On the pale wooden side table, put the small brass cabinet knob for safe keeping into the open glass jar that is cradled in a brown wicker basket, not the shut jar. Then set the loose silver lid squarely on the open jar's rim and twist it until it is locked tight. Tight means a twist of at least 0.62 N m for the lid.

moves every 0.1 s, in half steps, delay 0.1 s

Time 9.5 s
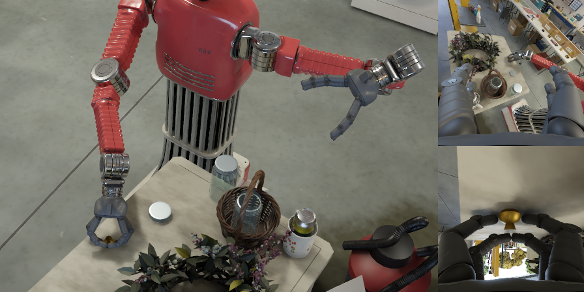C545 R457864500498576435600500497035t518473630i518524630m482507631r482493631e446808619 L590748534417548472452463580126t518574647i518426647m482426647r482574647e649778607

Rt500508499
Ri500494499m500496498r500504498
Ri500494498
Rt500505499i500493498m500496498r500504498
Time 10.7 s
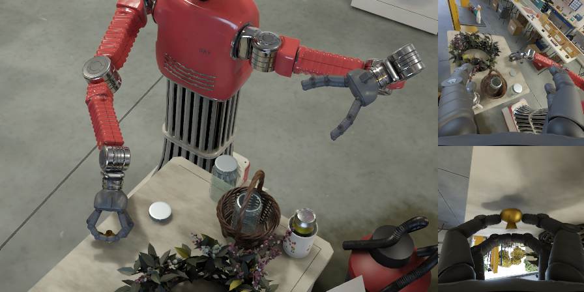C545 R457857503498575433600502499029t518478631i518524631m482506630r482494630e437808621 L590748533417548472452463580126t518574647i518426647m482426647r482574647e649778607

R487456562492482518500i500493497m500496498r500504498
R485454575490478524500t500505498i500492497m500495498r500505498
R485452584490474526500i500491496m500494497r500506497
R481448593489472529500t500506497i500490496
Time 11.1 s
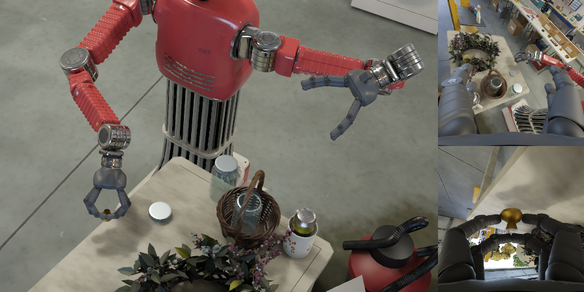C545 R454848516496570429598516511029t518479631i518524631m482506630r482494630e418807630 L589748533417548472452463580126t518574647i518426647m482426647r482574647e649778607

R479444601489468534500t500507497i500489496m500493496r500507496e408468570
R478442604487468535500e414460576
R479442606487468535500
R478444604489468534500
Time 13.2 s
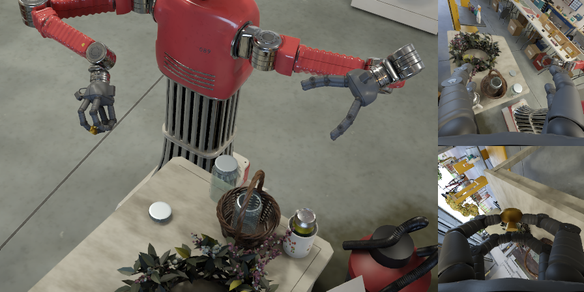C545 R442818570505550414550573546029t518478631i518524631m482506630r482494630e379788677 L590748533417548472452463580126t518574647i518426647m482426647r482574647e649777608

Re502492503 Le507482517
Re505490504 L500500500e508480518
Re506488506 Le509476520
Re506488506 Le509474520
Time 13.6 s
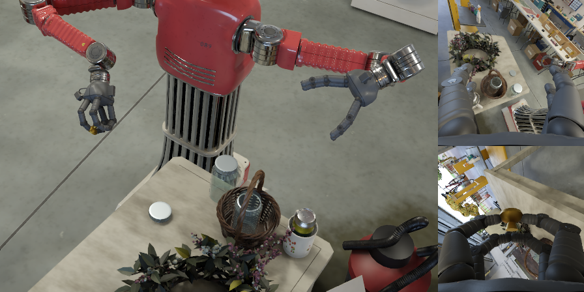C545 R442819570505550414550574546029t518478631i518524631m482506630r482494630e380786678 L589748533417548472452463580126t518574647i518426647m482426647r482574647e650773612

Re506488506 Le509472520
Re506484506 L500500500e508470523
R501500502e507482505 Le508466523
Re507482505 Le508466523
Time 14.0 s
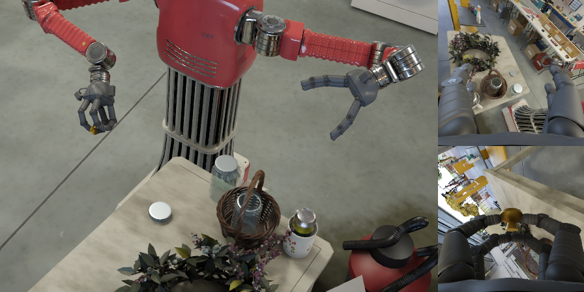C545 R442819570505550414550573546029t518478631i518524631m482506630r482494630e381782679 L589749533417548472452463580126t518574647i518426647m482426647r482574647e652767616

Re507482505 Le507464521
Re507484505 Le506464519
Re507484505 Le507468517
Re507484505 Le507468517
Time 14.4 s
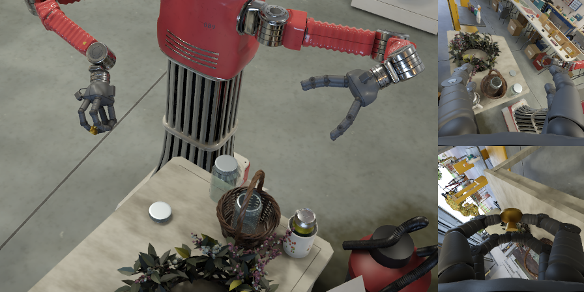C545 R442819570505550414550573546029t518478631i518524631m482506630r482494630e383778680 L590749533417548472452463580126t518574647i518426647m482426647r482574647e654759621

Re509484504 Le506466515
Re509484504 Le506466515
Re509482504 Le506466515
Re509482504 Le505464513
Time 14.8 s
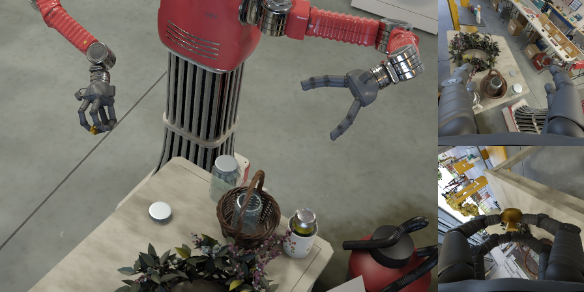C545 R442819570505550414550573546029t518478631i518524631m482506630r482494630e384775681 L589749533417548472452463580126t518574647i518426647m482426647r482574647e655752624

Re509484504 Le504464511
R498496501e509484504 Le504464511
Re509484504 Le503468510
Re509484504 Le503468510
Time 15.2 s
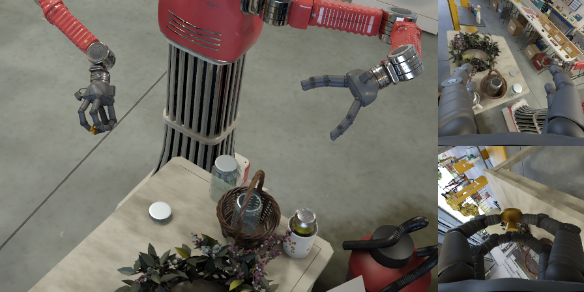C545 R442819570505550414550574546029t518478631i518524631m482506630r482494630e386771681 L589749534417548472452463580126t518574647i518426647m482426647r482574647e656745626

Re511484503 Le503466510
Re511484503 L501496502e502466508
Re511482503 Le502464508
R501496502e511484503 Le501466506
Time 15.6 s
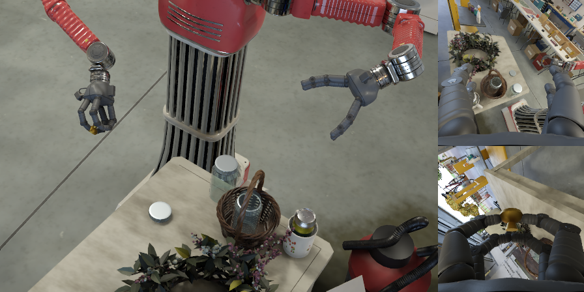C545 R442819570505550414550574546029t518478631i518524631m482506630r482494630e388767682 L590748534417548472452463580126t518574647i518426647m482426647r482574647e657737628

Re508488502 Le502474503
Re507490501 Le502480503
Re505492502 Le501484502
Re505492502 Le501486502
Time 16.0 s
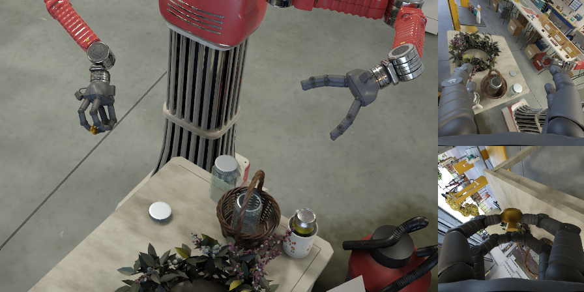C545 R442819571505550414550574546029t518478631i518524631m482506630r482494630e390764683 L589749534417548472452463580126t518574647i518426647m482426647r482574647e657732629

hold
R500494500
R500496500
hold
hold
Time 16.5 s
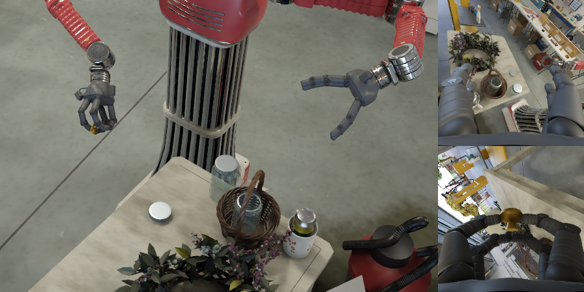C545 R442819571505550414550573546029t518478631i518524631m482506630r482494630e391763683 L590749534417548472452463580126t518574647i518426647m482426647r482574647e657730630

hold
L497496499501500502500
L493496495502498503500
L485494490506494506500
L477494488509492509500
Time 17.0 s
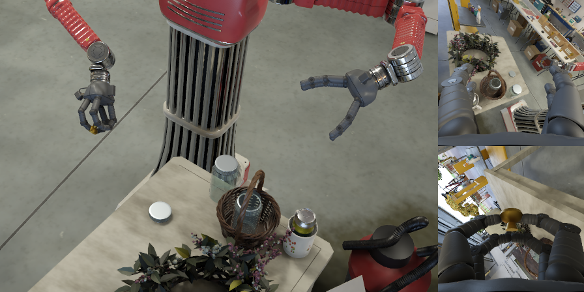C545 R442819571505550414550573546029t518478631i518524631m482506630r482494630e391763683 L589748533416547471452462579126t518574647i518426647m482426647r482574647e657730629

L468494484511490512500
L462494478513488516500
L456494474517486518500
L449494471521484521500
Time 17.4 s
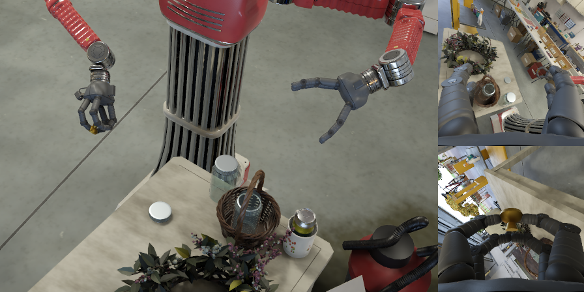C545 R442819571505550414550573546029t518478631i518524631m482506630r482494630e391763683 L581747528414541469450450570126t518574647i518426647m482426647r482574647e656729625

L444494469524482523500
L439494468528480526500
L436494467532478528500
L431498467535478531500
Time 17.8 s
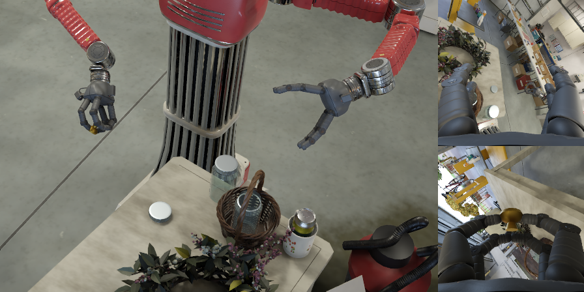C545 R442819571505550414550573546029t518478631i518524631m482506630r482494630e391763683 L568746521412532464452429551126t518574647i518426647m482426647r482574647e654728618

Re501500502 L429500467539476533500e482504455
L429504467542474534500e479504454
L425506469547472535500e477500451
L423514470551472538500e473500448
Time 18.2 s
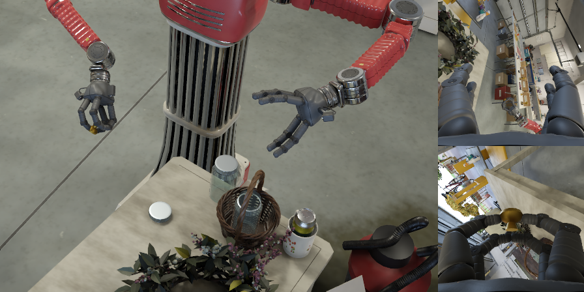C545 R442819570505550414550573546029t518478631i518524631m482506630r482494630e391763683 L553747513413523457467407518126t518574647i518426647m482426647r482574647e651728608

L427520472553472537500e472502449
L429526476555470538500
L432532481556468539500
L436540483558466539500
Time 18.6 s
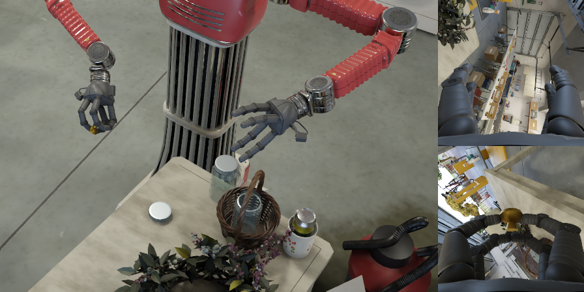C545 R442819570505550414550573546029t518478631i518524631m482506630r482494630e391763683 L537752507418518446496403474126t518574647i518426647m482426647r482574647e644728596

L439546489558466539500
Re500498500 L442554495560464538500e456502449
L450560501559462536500e453500448
L457558506555460533500e453500453
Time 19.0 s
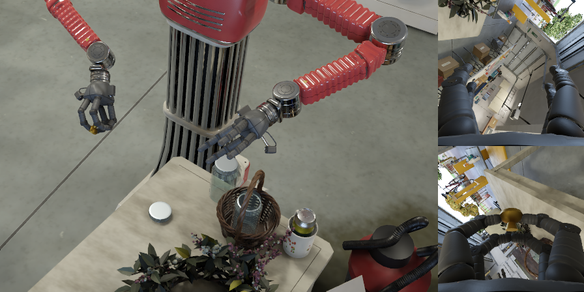C545 R442819570505550414550573546029t518478631i518524631m482506630r482494630e391763683 L524764504427522435532427440126t518574647i518426647m482426647r482574647e636729585

L462570514554460532500e449506453
L470570519551458529500e448504456
L477572524548456528500e447506459
L485566531541456525500e450506464
